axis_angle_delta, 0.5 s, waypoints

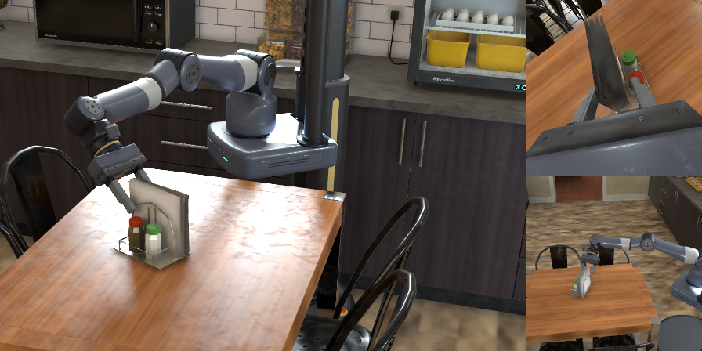R 557 547 95, -33 69 -64, 91 42 -1, 58. Camera 1036 2112 846, -40 -83 -39, -91 42 3

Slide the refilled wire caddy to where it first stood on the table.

position: 0.3 -0.8 0.7
